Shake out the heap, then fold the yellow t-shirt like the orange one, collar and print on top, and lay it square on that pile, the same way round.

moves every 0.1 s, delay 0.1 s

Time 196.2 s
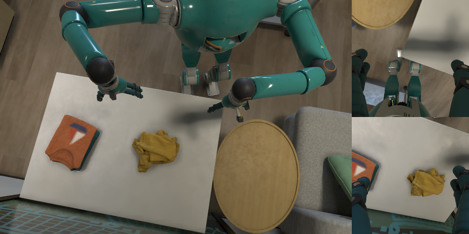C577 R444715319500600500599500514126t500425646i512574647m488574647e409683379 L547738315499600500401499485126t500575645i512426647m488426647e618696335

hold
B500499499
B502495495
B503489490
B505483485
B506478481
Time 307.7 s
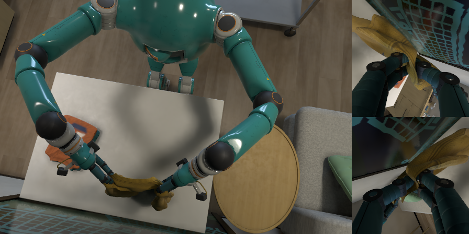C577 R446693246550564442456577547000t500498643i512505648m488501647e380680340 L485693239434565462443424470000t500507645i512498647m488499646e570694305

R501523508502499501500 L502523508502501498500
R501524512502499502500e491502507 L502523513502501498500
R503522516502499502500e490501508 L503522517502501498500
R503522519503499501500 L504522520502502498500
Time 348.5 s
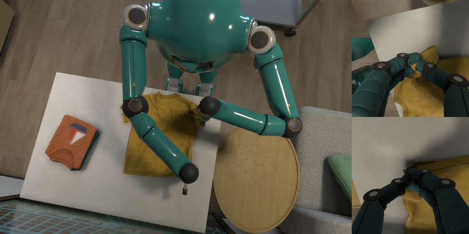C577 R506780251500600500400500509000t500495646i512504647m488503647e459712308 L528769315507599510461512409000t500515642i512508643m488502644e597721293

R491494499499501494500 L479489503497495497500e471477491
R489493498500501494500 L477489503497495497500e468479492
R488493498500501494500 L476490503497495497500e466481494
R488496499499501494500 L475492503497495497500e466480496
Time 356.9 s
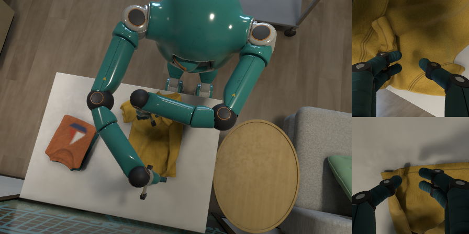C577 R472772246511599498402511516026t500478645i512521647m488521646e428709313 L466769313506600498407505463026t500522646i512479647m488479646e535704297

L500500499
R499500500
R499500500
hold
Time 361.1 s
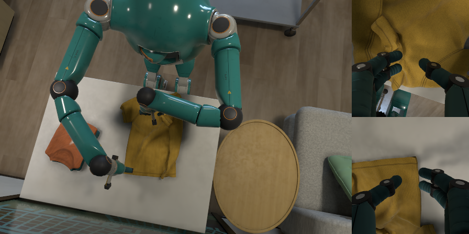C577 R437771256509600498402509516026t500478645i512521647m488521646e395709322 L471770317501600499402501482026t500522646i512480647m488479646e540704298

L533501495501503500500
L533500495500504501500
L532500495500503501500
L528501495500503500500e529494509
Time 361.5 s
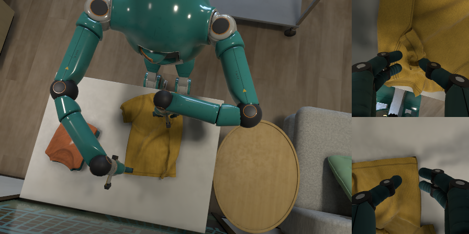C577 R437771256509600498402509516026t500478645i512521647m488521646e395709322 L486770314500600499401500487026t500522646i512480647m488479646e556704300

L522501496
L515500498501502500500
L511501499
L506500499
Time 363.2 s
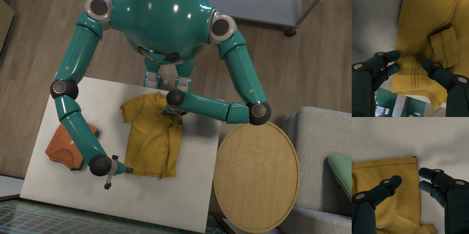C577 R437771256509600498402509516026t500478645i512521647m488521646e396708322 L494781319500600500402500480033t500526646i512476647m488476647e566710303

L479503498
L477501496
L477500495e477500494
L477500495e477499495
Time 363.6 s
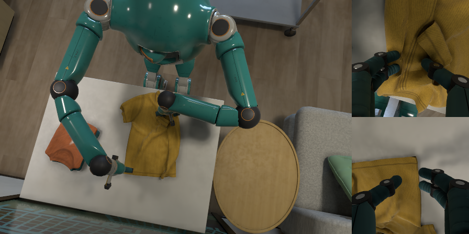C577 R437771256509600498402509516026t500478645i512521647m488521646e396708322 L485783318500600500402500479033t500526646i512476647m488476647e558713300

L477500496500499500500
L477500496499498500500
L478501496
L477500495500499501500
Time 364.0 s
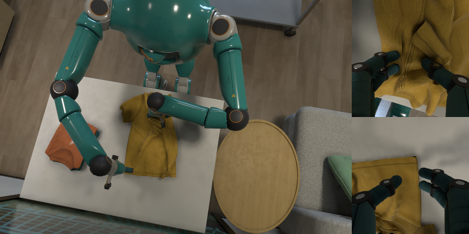C577 R437771256509600498402509516026t500478645i512521647m488521646e396708322 L475783316501600500403501477033t500526646i512476647m488476647e548713299

L478500496500498501500
L479499498
L480495500500498500500
L481491501
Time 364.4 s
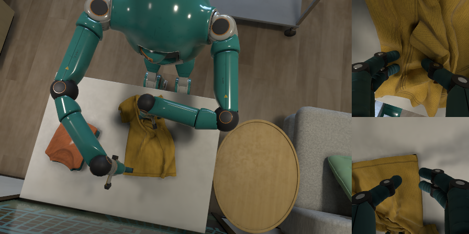C577 R437771256509600498402509516026t500478645i512521647m488521646e396708322 L466782315500600500403500475033t500526646i512475647m488476647e539714298

L483487501500498500500
L483484501
L482484502500499500500
L482488502499498500500
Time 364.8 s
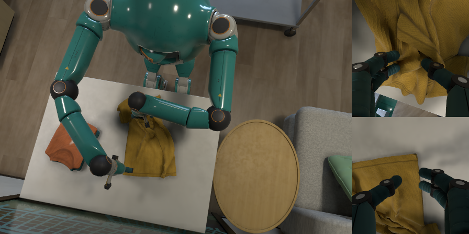C577 R437771256509600498402509516026t500478645i512521647m488521646e396708322 L458776316500600500404500473033t500526646i512475647m488476647e532712298

L481492504
L480495504500499500500
L479496504
L479497505500499500500
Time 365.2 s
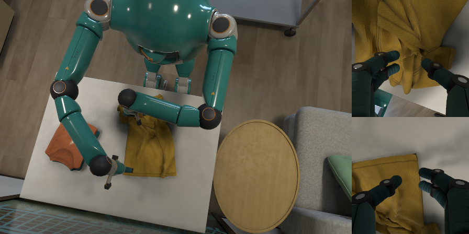C577 R437771256509600498402509516026t500478645i512521647m488521646e396708322 L450773317500600500404500471033t500526646i512475647m488476647e523710299

L479497506
L479497506500499501500
L479498506
L479499506500499500500
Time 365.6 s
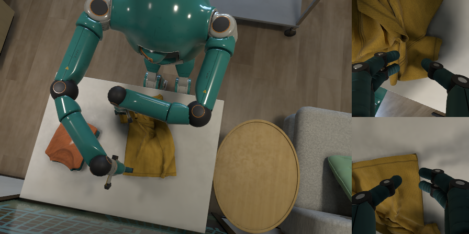C577 R437771256509600498402509516026t500478645i512521647m488521646e396708322 L441772319500600500405500469033t500526646i512475647m488476647e514710301

L481500506
L484500506
L489500504
L493499502
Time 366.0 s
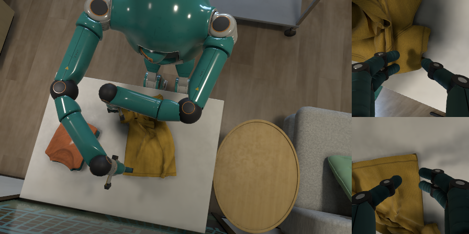C577 R437771256509600498402509516026t500478645i512521647m488521646e396708322 L433772322500600500405501469033t500526646i512475647m488476647e506710304

L497500501
hold
hold
L500500500
hold
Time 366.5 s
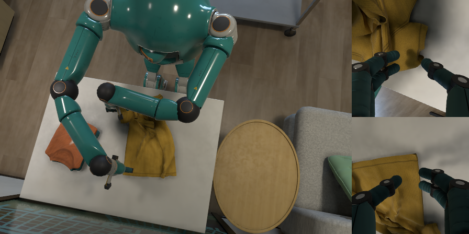C577 R437771256509600498402509516026t500478645i512521647m488521646e396708322 L432772322500600500405500469033t500526646i512475647m488476647e505710305

L504498500
L509496499
L516494499500502500500
L522492499500503500500
L529490499500504500500
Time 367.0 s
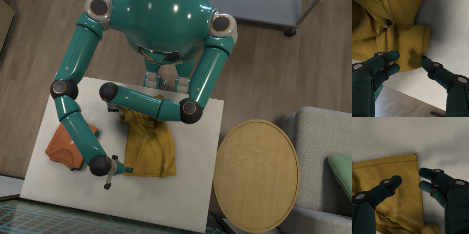C577 R437771256509600498402509516026t500478645i512521647m488521646e396708322 L436770322500600500405500470033t500526646i512475647m488476647e508709304

L534489498500505500500
L537490497500505500500e534490491
L538491497500505500500
L538494498501506500500
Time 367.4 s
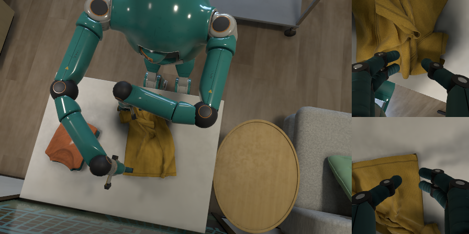C577 R437772256509600498402509516026t500478645i512521647m488521646e395709322 L450766321499600500403499476033t500526646i512475647m488476647e521706300

L538497498501506501500
L539499498501505503500
L539500498501505505500
L540500498501506506500
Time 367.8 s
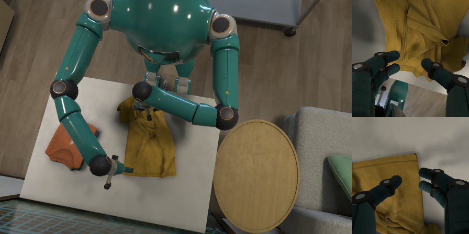C577 R437771256509600498402509516026t500478645i512521647m488521646e395709322 L466764321497600500401497484033t500526646i512475647m488476647e539705298

L540500498501506506500
L540500497501505507500
L538500497501505506500
L533500498501505505500
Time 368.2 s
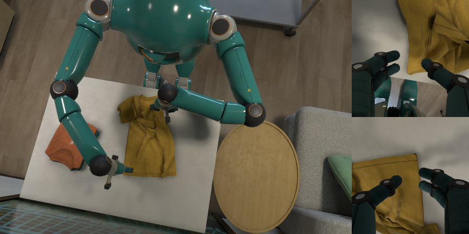C577 R437771256509600498402509516026t500478645i512521647m488521646e395709322 L483764319487599502401487492033t500526646i512475647m488476647e564706302

L526500499500504504500
L519500499500503503500e527494515
L513500499501502502500
hold
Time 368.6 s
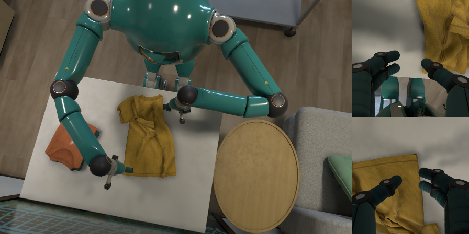C577 R437772256509600498402509516026t500478645i512521647m488521646e395709322 L495764319480598503402480498033t500526646i512475647m488476647e580705310

L502500500500500500500
L500500500
hold
hold
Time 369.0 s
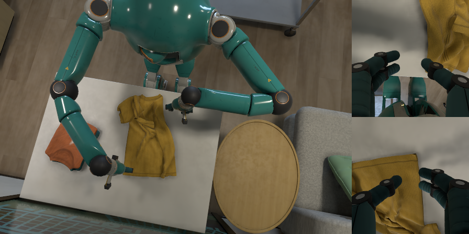C577 R437771256509600498402509516026t500478645i512521647m488521646e395709322 L496764319479598503402480499033t500526646i512475647m488476647e583704311

L498500499500498500500
L495501499500495499500
L491501499501492499500
L488501498501489499500
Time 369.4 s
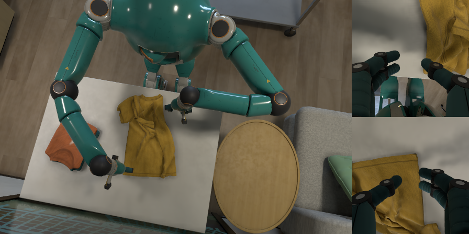C577 R437771256509600498402509516026t500478645i512521647m488521646e395709322 L495764319480598503402480494033t500526646i512475647m488476647e582705310

L485501497501486498500
L482501497501484497500
L480501497501482497500
L480501497501481497500
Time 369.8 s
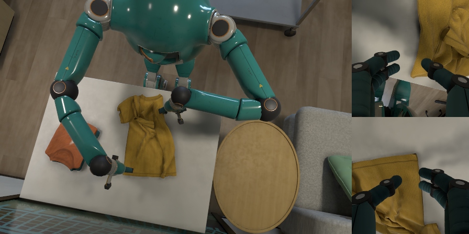C577 R437771256509600498402509516026t500478645i512521647m488521646e395709322 L488765317483599501405484473033t500526646i512475647m488476647e573706306

L480501497502481498500
L480501497501481498500
L480501497501482497500e473498492
L480501497501482497500e473497493
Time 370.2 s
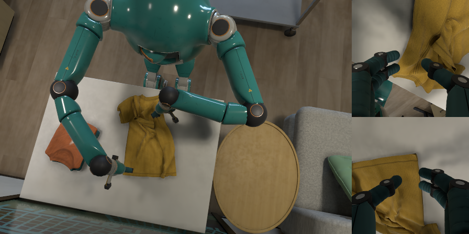C577 R437771256509600498402509516026t500478645i512521647m488521646e395709322 L480765316487599499416488447033t500526646i512475647m488476647e562707301

L480501496501481497500
L480502497501481498500
L480501496501481498500
L480501496501481497500
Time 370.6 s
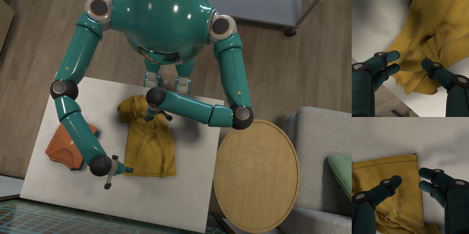C577 R437772256509600498402509516026t500478645i512521647m488521646e395709322 L471766314491600498434493426033t500526646i512475647m488476647e550707299

L480501497502482497500
L480501497501482498500
L480501497501482498500
L481501497501482498500
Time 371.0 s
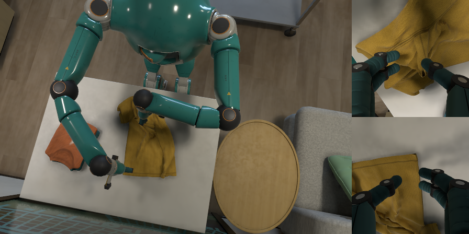C577 R437771256509600498402509516026t500478645i512521647m488521646e395709322 L463766313496600498456497410033t500526646i512475647m488476647e539707298

L483501497501484498500
L486501498501488498500
L491501499501492499500
L494501499500494499500
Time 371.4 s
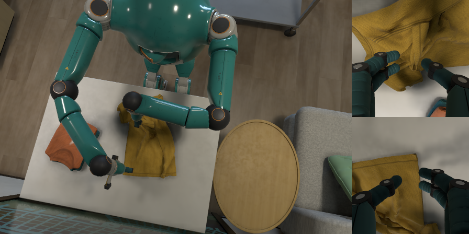C577 R437771256509600498402509516026t500478645i512521647m488521646e395709322 L456767312500600500476500403033t500526646i512475647m488476647e530708298

L497500499
L499500500500499500500
hold
hold
L499503499
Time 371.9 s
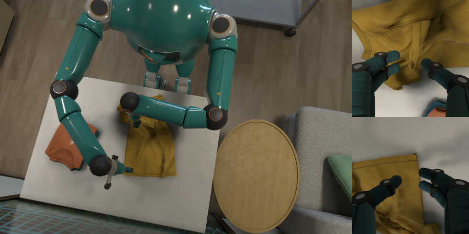C577 R437771256509600498402509516026t500478645i512521647m488521646e395709322 L455767312500600500480500402033t500526646i512475647m488476647e528708298

L497506499
L495510500
L495512500
L495513500
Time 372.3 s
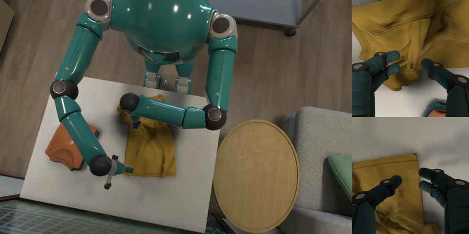C577 R437771256509600498402509516026t500478645i512521647m488521646e395709322 L454769311500600500480500402033t500526646i512475647m488476647e527709298

L495513499
L495511499
L496508500
L498504500
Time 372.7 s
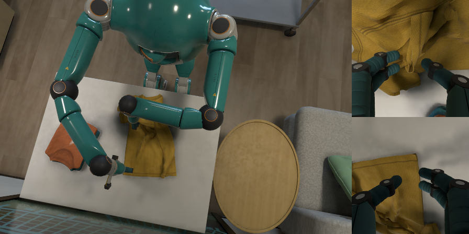C577 R437771256509600498402509516026t500478645i512521647m488521646e395709322 L452774311500600500480500402033t500526646i512475647m488476647e525712299

hold
L500500500
hold
Lt500495500i500505500m500504500
Lt500494500m500505500
Lt500494500i500505500m500505500
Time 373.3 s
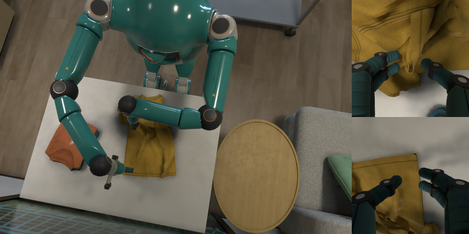C577 R437771256509600498402509516026t500478645i512521647m488521646e395709322 L451775311500600500480500402032t500525646i512476647m488476647e525713299

Lt500494500i500505500m500505500
Lt500494500i500505500m500505500
Lt500494500i500505500m500505500
Lt500494500i500506500m500505500
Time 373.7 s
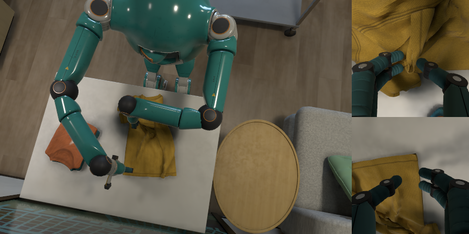C577 R437771256509600498402509516026t500478645i512521647m488521646e395709322 L451775311500600500480500402018t500517646i512483647m488482647e525713299

Lt500494500i500506500m500505500
Lt500494500i500506500m500505500
Lt500494500i500506500m500505500
Lt500494500i500506500m500505500
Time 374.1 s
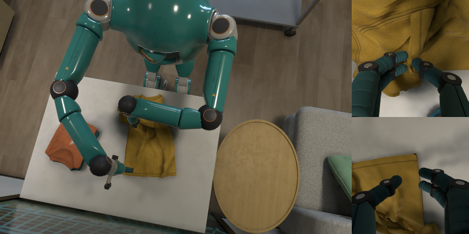C577 R437771256509600498402509516026t500478645i512521647m488521646e395709322 L451775311500600500480500402004t500510646i512489647m488488647e525713299

Lt500494500i500506500m500505500
Lt500495500i500506500m500505500
Li500506500m500505500
Lt500497499m500506500
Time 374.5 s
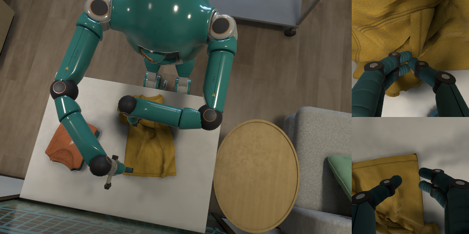C577 R437771256509600498402509516026t500478645i512521647m488521646e395709322 L451775311500600500480500402000t500504646i512495648m488493647e525713299

Lt500496498i500504498m500502499
Lt500485492i500513494m500510495
Lt500474484i500522488m500519489
Lt500468477i500528483m500525485
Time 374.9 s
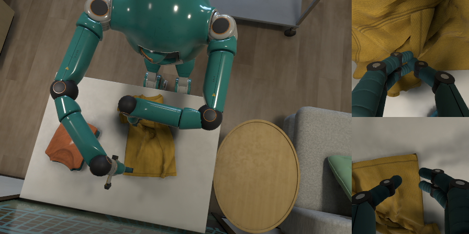C577 R437771256509600498402509516026t500478645i512521647m488521646e395709322 L451775311500600500480500402000t500503646i512497648m488496647e525713299

Lm500523486
Lt500474480i500523485
Lt500479484i500517489m500516490
Lt500482486
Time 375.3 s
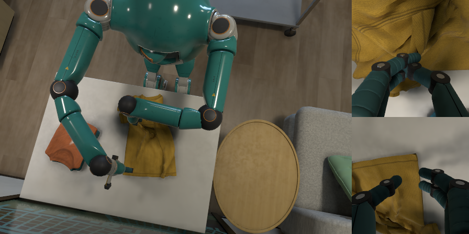C577 R437771256509600498402509516026t500478645i512521647m488521646e395709322 L451775311500600500480500402000t500491640i512508642m488505642e525713299

hold
Lt500485488
Lt500485489
hold
hold
hold
Lt500485488
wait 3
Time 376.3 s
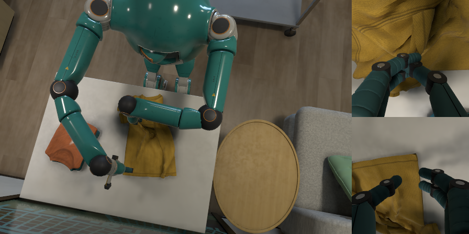C577 R437771256509600498402509516026t500478645i512521647m488521646e395709322 L451775311500600500480500402000t500489639i512508642m488505642e525713299

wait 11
Lt500488491i500513491m500513492
Lt500498496i500500498m500501498
Lt500519504i500479504m500482504
Lt500534506i500473504m500472504
Lt500533508
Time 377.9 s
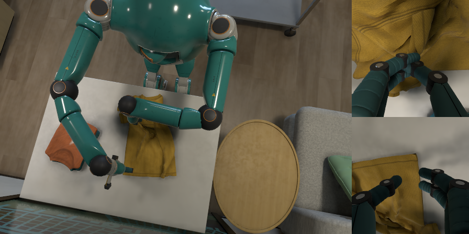C577 R437771256509600498402509516026t500478645i512521647m488521646e395709322 L451775311500600500480500402000t500490638i512505642m488503642e525713299

Lm500477505
Lt500521506i500478505m500482504
Lt500510502
Lt500504499
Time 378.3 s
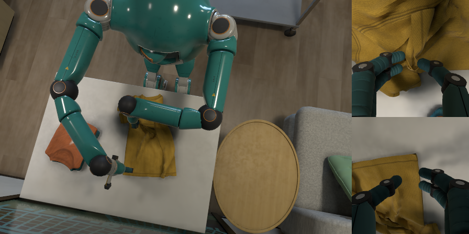C577 R437771256509600498402509516026t500478645i512521647m488521646e395709322 L451775311500600500480500402024t500521646i512482646m488479646e525713299

hold
hold
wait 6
L499504500
L499507499
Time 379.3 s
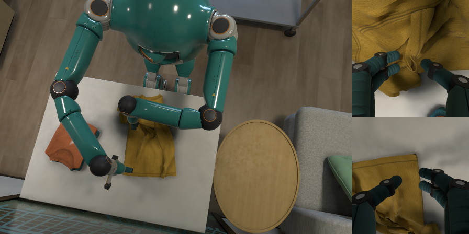C577 R437771256509600498402509516026t500478645i512521647m488521646e395709322 L451775311500600500480500402032t500525645i512476646m488476646e525713299

L499509499
L499507499
L499505500
hold
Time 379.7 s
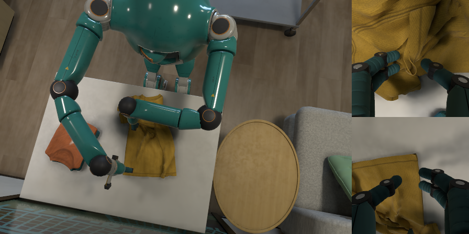C577 R437771256509600498402509516026t500478645i512521647m488521646e395709322 L451779311500600500480500402032t500525645i512476646m488476646e524715299

hold
hold
Lt500496500i500505500m500504500
hold
Lt500496500m500504500
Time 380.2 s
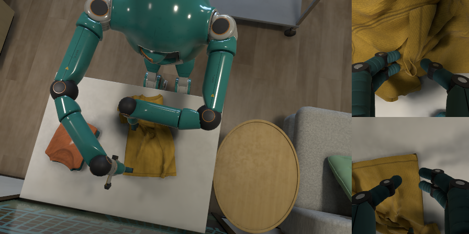C577 R437771256509600498402509516026t500478645i512521647m488521646e395709322 L450779311500600500480500402029t500523645i512478646m488477646e524715299

Lt500496500i500505500m500504500
Lt500496500i500505500m500504500
Lt500496500m500504500
Lt500496500i500505500m500504500
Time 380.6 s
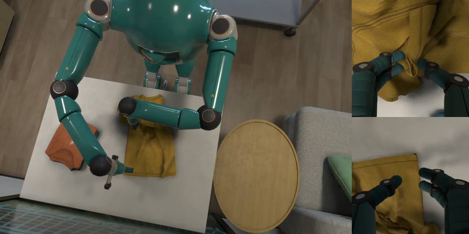C577 R437771256509600498402509516026t500478645i512521647m488521646e395709322 L450779311500600500480500402019t500518645i512484646m488482646e524715299

Lt500496500i500505500m500504500
Lt500496500i500505500m500504500
Lt500496500i500505500m500504500
Lt500496500i500505500m500504500
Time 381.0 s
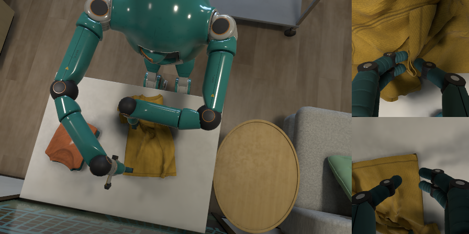C577 R437771256509600498402509516026t500478645i512521647m488521646e395709322 L450779311500600500480500402009t500514645i512489647m488486646e524715299

Lt500496500i500505500m500504500
Lt500496500i500505500m500505500
Lt500496500i500505500m500505500
Lt500496500i500505500m500505500
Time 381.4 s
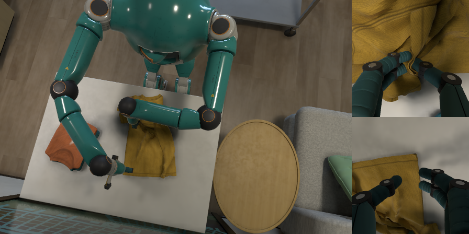C577 R437771256509600498402509516026t500478645i512521647m488521646e395709322 L450779311500600500480500402000t500509645i512494647m488491647e524715299

Lt500495500i500506500m500505500
Lt500494500i500505499m500506500
Lt500498499m500507499
Lt500491496i500509496m500507497
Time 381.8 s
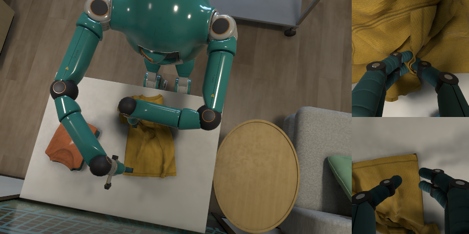C577 R437771256509600498402509516026t500478645i512521647m488521646e395709322 L450779311500600500480500402000t500509647i512495648m488493648e524715299

Lt500478488i500519490m500517491
Lt500468480i500526485m500524486
Lt500466477i500528483m500526484
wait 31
R498499503t500496500i500504500m500504500 L503496500500502500500
R496499507500499501500 L506491500500505500500
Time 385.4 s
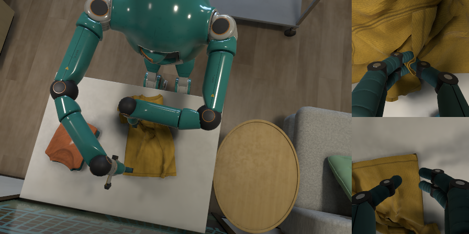C577 R437771256509600498402509516026t500478645i512521647m488521646e395709322 L451779311500600500480500402000t500507646i512497647m488495647e524715299

R494498512500498502500t500497500i500503500 L510485499500508500500
R493497517501497503500 L515481499500510500500
R490496522501496503500 L520478499500513500500e520483497
R489496526501495504500 L523477499500516500500
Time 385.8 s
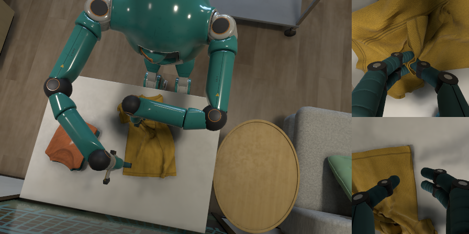C577 R434770262506600499401506513033t500474645i512524647m488525646e390707324 L456772311500600500468500405000t500507646i512498647m488495647e528711298

R489497528501495504500 L524481499500518500500
R491498529501495504500 L525487500501519499500
R492499530501494502500 L526490500501519499500
R492500531501494501500 L526491501500519500500t500468478
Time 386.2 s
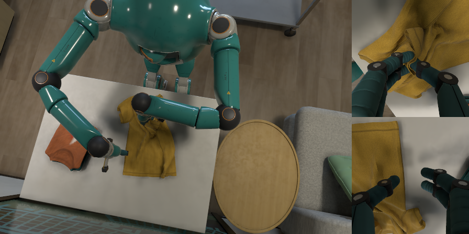C577 R430769274500600499400500506033t500474645i512524647m488525646e381705329 L466765311500600500444500417000t500507646i512498647m488496647e539706298

R492500531500494500500 L526493501500519500500
R493501531500494500500 L526495501501519499500
R495500532501494500500 L525496500501519499500
R496500532501494500500 L525498500500519500500
